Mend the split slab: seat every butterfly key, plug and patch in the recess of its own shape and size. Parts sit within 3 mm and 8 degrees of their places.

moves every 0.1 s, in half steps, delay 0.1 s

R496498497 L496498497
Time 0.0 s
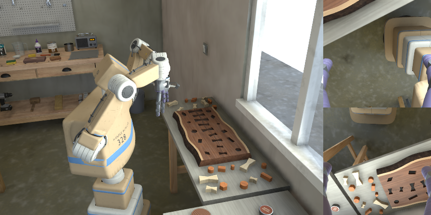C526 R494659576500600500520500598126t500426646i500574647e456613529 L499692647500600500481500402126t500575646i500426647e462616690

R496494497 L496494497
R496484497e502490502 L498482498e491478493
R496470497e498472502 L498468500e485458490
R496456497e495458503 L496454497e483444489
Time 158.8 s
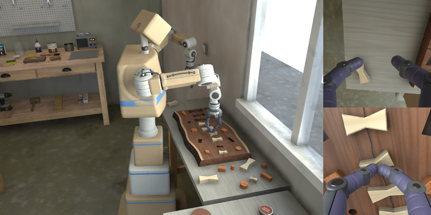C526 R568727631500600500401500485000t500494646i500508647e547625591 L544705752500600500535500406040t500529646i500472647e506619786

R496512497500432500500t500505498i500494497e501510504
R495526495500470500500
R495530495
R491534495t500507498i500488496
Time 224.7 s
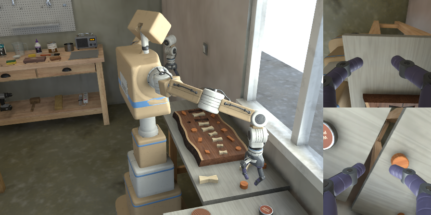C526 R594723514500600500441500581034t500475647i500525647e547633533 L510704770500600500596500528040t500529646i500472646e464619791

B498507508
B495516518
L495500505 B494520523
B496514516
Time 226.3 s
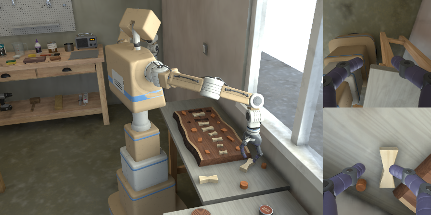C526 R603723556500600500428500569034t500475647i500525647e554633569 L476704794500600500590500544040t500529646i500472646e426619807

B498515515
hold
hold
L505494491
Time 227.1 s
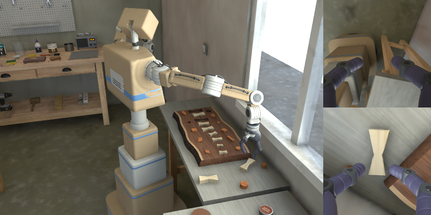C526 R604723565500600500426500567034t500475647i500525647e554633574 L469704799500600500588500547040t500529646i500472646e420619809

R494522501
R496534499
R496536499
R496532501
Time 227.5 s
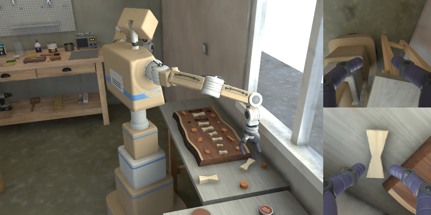C526 R604729565500600500426500567034t500475647i500525647e555636575 L469704799500600500588500547040t500529646i500472646e420619809

R496522501
R496510501
hold
hold
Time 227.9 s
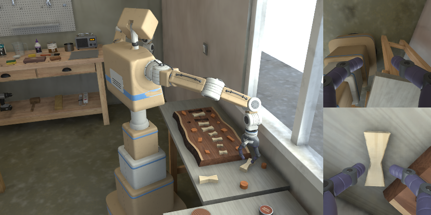C526 R603733566500600500426500567034t500475647i500525647e555638576 L469704799500600500588500547040t500529646i500472646e420619809

hold
R498512498t500506500i500494500
R500528498
R500530498498500500500t500506500i500494500
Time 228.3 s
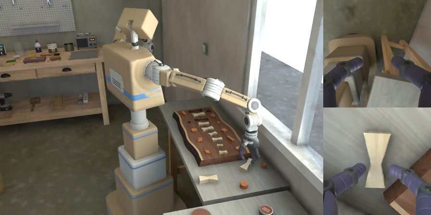C526 R604736565500600500426500567026t500479647i500522647e556640577 L469704799500600500588500547040t500529646i500472646e420619809

R498520500t500506500i500494500
R496508499t500506500i500494500
Rt500506500i500494500
Rt500502499i500498499
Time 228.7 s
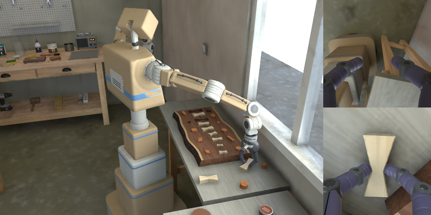C526 R604739565500600500426500567016t500485647i500517648e556642578 L469704799500600500588500547040t500529646i500472646e420619809

Rt500516492i500477489
R498498502t500530483i500458473
R498494502t500538474i500449458
R496476501t500536475
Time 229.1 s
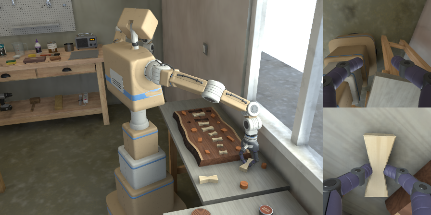C526 R604739565500600500426500567011t500487645i500515646e556642578 L469704799500600500588500547040t500529646i500472646e420619809

R496454501t500536475
R495430507500504500500t500535476i500449459
R489416519500508500500
R476432551500512500500
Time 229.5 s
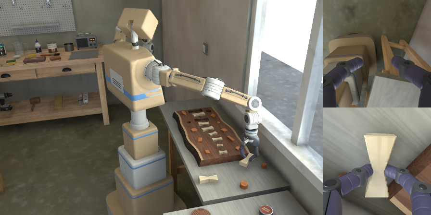C526 R603728567500600500428501569011t500488645i500515646e553635574 L469704799500600500588500547040t500529646i500472646e420619809

R465458584500512500500
R459482601500512500500
R456492605502514500500
R456498605502514502500
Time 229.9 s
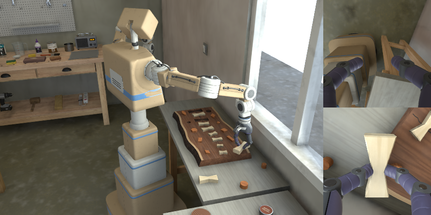C526 R596722585501600499434501575011t500488645i500515646e549633568 L469704799500600500588500547040t500529646i500472646e420619809

R456498607502512502500
R456498607502512502500
R456498605502512500500
R456498605502514500500
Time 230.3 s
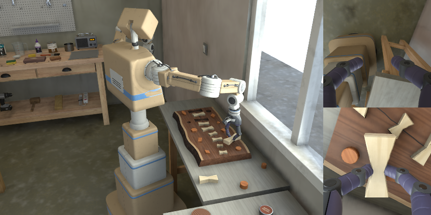C526 R588723607501600499441501581011t500488645i500515646e553633572 L469704799500600500588500547040t500529646i500472646e420619809

R456498605502512502500
R456498603502512502500e538496560 Le502500500
R458498605502512500500e541494567
R458496603502514500500e535486576
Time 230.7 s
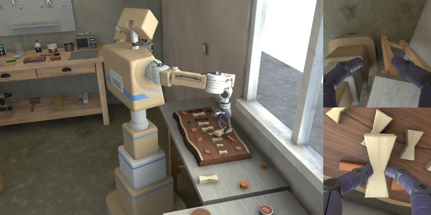C526 R580723628501600499448501585011t500488645i500515646e560632584 L469704799500600500588500547040t500529646i500472646e420619809

R456498603502514500500e534490584
R459498601500512500500e531494592
R456498603500512502500e526494601
R458496603502514502500e517490604
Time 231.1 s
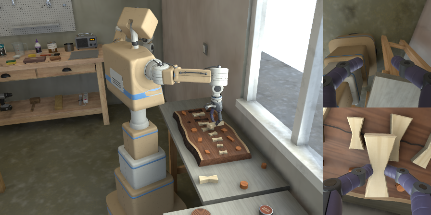C526 R571723649500600499456501590011t500488645i500515646e566630602 L469705799500600500588500547040t500529646i500472646e420619809

R459496601502514500500e511490601
R458498603502512500500
R459498601502512500500
R459498601500512500500t500534477i500449458e486496611
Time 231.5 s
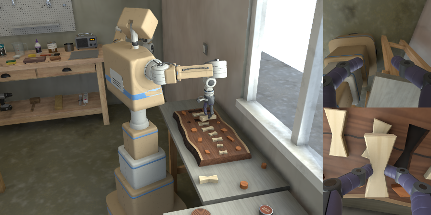C526 R563723671500600499464501593011t500488645i500515646e567630623 L469704799500600500588500547040t500529646i500472646e420619809

R458498603500512500500e480492610
R459496601502512498500e473498601
R459496597502512500500e468506594
R463498587502512500500e465508586
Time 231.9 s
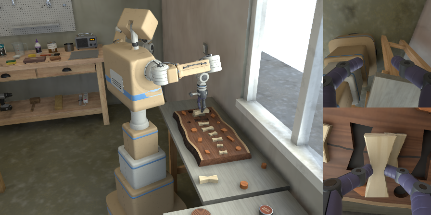C526 R555723692500600499473501596011t500488645i500515646e562629645 L469704799500600500588500547040t500529646i500472646e420620809

R469502572502510500500
R476504555502508498500
R484502538
R491500519500502500500
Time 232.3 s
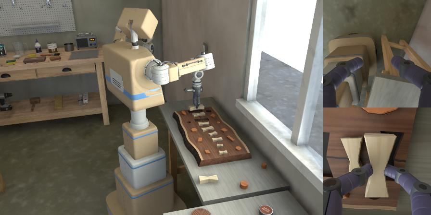C526 R550724705500600499478501598011t500488645i500515646e555631657 L469705799500600500588500547040t500529646i500472646e420619809

hold
hold
R501498496502500498500
hold
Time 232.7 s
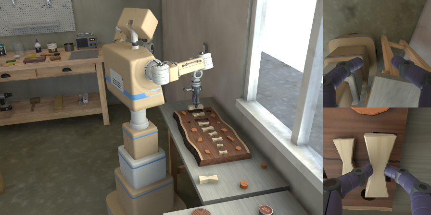C526 R550724706500600499479501598011t500488645i500515646e555631658 L469704799500600500588500547040t500529646i500472646e420619809

hold
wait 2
R499498494
R499498492
hold
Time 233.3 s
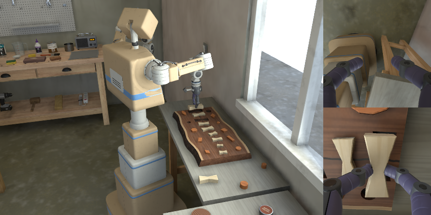C526 R550724706501600500479500598011t500488645i500515646e555632657 L469704799500600500588500547040t500529646i500472646e420619809

hold
hold
R499508508499500504500
R499520518501500506500
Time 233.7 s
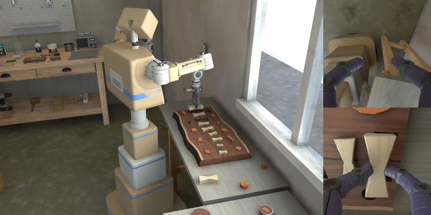C526 R550724706500600500479500598011t500488645i500515646e555632658 L469704799500600500588500547040t500529646i500472646e420619809

R498526516
R497522504
R499518496500500500500
R499516496t500534478i500449457
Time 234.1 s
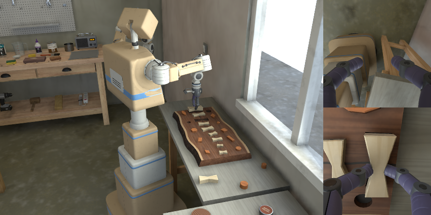C526 R550729709498600500479500598011t500488645i500515646e553636660 L469705799500600500588500547040t500529646i500472646e420619809

R497520495
R497528493
R497526493
Rt500536475i500451461
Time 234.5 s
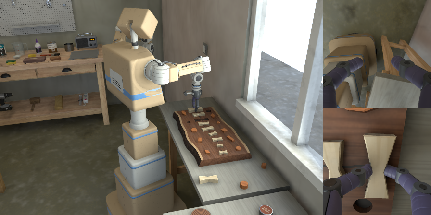C526 R549732708498600500479499598010t500487645i500514644e553638660 L469704799500600500588500547040t500529646i500472646e420619809

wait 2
R499508496t500521490i500471486
R499500496t500500501i500499500
R499498496t500498500i500501500
R499496496t500498500i500502500
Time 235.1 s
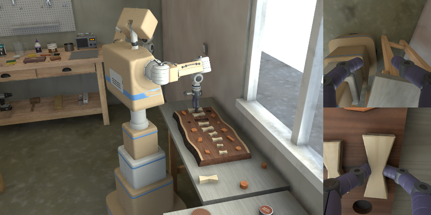C526 R549732709497600500479499598014t500485646i500515645e553638660 L469705799500600500588500547040t500529646i500472646e420619809

R496478497501500496500
R494458497499500494500
R496464497t500501499
Rt500499500i500500501
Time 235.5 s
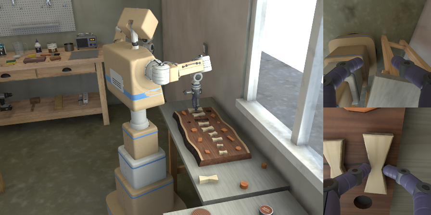C526 R549727709500600500479500598017t500483646i500516645e553634660 L469704799500600500588500547040t500529646i500472646e420619809

Rt500498500i500502501
Ri500502501
R499498496500492500500t500503501i500497501
R498496498500456500500i500497501
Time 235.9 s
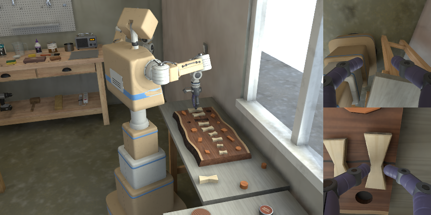C526 R549727709500600499478501598019t500482645i500518646e553634660 L469704799500600500588500547040t500529646i500472646e420619809

R498496498502416500500t500504500i500496500e495478507
R498498498502394500500t500505500i500495500
R499498496500388500500t500505500i500495500
R499500496500390500500t500505500
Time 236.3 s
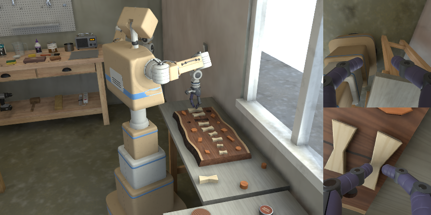C526 R549727709500600500428500570009t500487646i500513646e552629662 L469704799500600500588500547040t500529646i500472646e420618810

R501496496500390500500t500505500i500495500e488474510
R499496496500390500500t500505500i500495500
R499500496500396500500t500504500i500495500
R499514496500434500500t500502499i500497499e499510506
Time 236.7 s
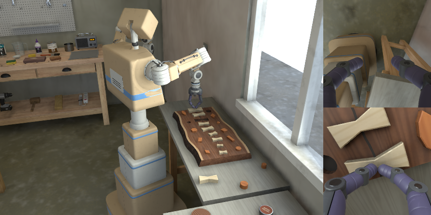C526 R549727709500600500400500508000t500493646i500508647e550626663 L469705799500600500588500547040t500529646i500472646e420620809

R497532493500472500500t500506497i500491496
R497534493t500505498i500494498
R497538493t500508497i500489496
R497532492t500511496i500484494
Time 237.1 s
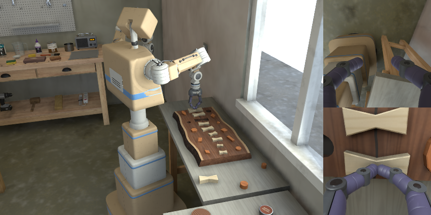C526 R549729709501600501402501479000t500494645i500506645e550627663 L469704799500600500588500547040t500529646i500472646e420619809

Ri500483493
hold
Rt500510496
R496524489i500484493
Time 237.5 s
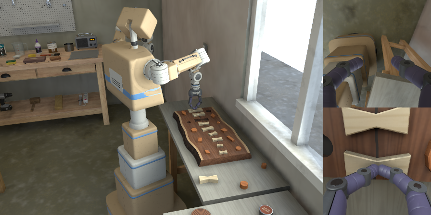C526 R549730709501600501402501478000t500496645i500507645e550627663 L469705799500600500588500547040t500529646i500472646e421619809

R496504489t500503498i500492496
R496482487t500490501i500506500
R498474473500508502500t500481501i500516501
R499476455500514500500t500482501i500517501
R496484429500522500500
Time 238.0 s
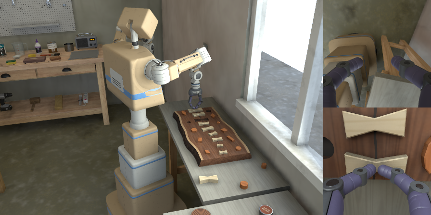C526 R549727706500600500402500481016t500483646i500515646e553624659 L469705799500600500588500547040t500529646i500472646e420619809

R497488409500528500500
R499492395500532500500
R500496389500532502500e537490414
R501496385498532502500
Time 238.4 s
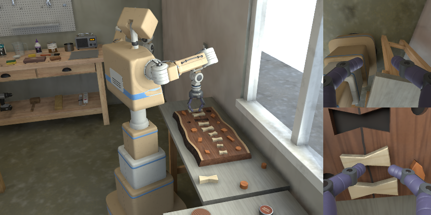C526 R549725687501600500400501501032t500475646i500524646e562622643 L469704799500600500588500547040t500529646i500472646e420619809

R499498387498530502500
R498498389500530500500
R499500387500530500500e518514391
R500498389498530500500e510518388
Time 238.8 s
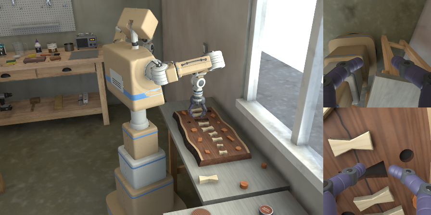C526 R549725665500600501403500523032t500475646i500524646e567623622 L469704799500600500588500547040t500529646i500472646e420619809

R498498389498530502500e499526387
R498498389498532500500e490522377
R501498387500532500500
R501500387498530500500
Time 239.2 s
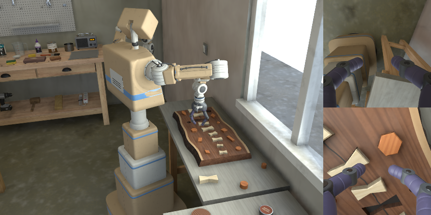C526 R549725642500600500410500543032t500475646i500524646e564627596 L469704799500600500588500547040t500529646i500472646e420619809

R499500387498530500500
R498498391500530500500
R498498389500532500500
R500498389498532500500
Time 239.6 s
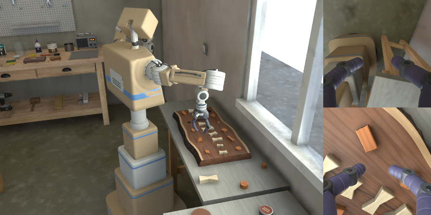C526 R549725619500600501421500562032t500475646i500524646e550631569 L469704799500600500588500547040t500529646i500472646e420619809

R498498391498530500500
R498498391498530500500e385532416 Le504500499
R496498388498532500500e390516435
R499498387498532500500e402492453
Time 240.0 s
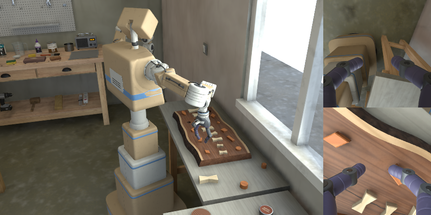C526 R549725597500600501436499577032t500475646i500524646e526637551 L469704799500600500588500547040t500529646i500472646e420619809

R501498387498532500500e412474465 Le504496499
R500498389498530498500e428462479
R500496389498530498500
R499496387498532498500
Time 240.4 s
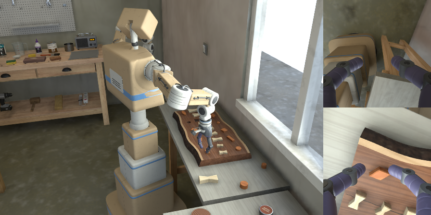C526 R549725574500600500455500589032t500475646i500524646e510631545 L469704799500600500588500547040t500529646i500472646e420619809

R498498389498532500500
R498502393498532500500
R499506397500532500500
R498518415500530500500e492510497
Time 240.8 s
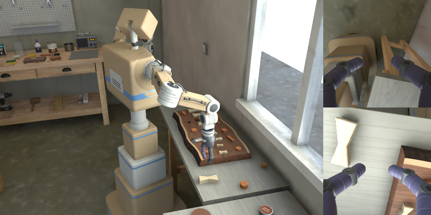C526 R549725551500600500477500597032t500475646i500524646e503629544 L469704799500600500588500547040t500529646i500472646e420619809

R497530437498526498500
R497534463498520498500
R497530477498516500500
R499516492
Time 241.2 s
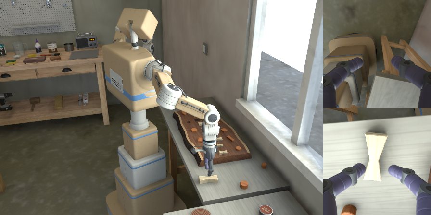C526 R549731539500600501493499600032t500475646i500524646e505632544 L469704799500600500588500547040t500529646i500472646e420619809

hold
R498498502
hold
hold
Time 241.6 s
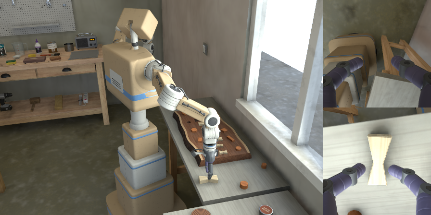C526 R549733539500600500496500600032t500475646i500524646e505632544 L469704799500600500588500547040t500529646i500472646e420619809

hold
R498498502
R497498504
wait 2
R498496502
hold
R498504502t500505500i500496500
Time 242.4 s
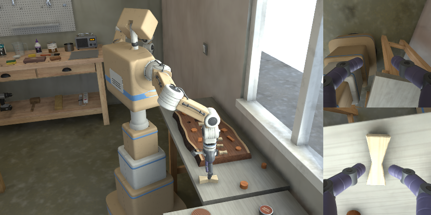C526 R549733539500600500496500600032t500475646i500524646e505632544 L469704799500600500588500547040t500529646i500472646e420619809

R498520500
R498530500t500505500
R498526500t500505500i500496500
R498516500t500505500
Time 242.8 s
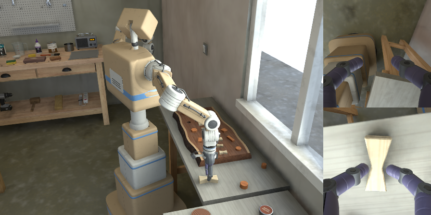C526 R549738539500600500496500600023t500480646i500520646e507634545 L469704799500600500588500547040t500529646i500472646e420619809

Rt500505500i500496500
Rt500505500i500496500
Rt500505500
R498498502t500505498i500492498
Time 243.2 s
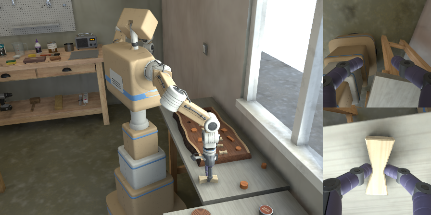C526 R549739539500600500496500600015t500486646i500517647e508634545 L469704799500600500588500547040t500529646i500472646e420619809

Rt500519490i500471485
R498488500t500531479i500454468
R498468500t500535475i500451461
R497444508t500535476i500451461
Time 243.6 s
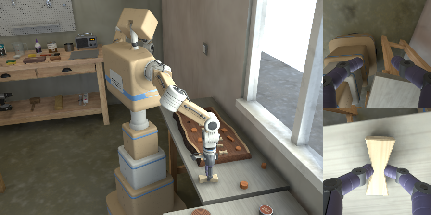C526 R549737539500600500496500600010t500489644i500516646e507633545 L469704799500600500588500547040t500529646i500472646e420619809

R500422526i500450461
R501424551500498500500e476484496
R504444581t500533477e496486499
R507470604500498500500e520488503
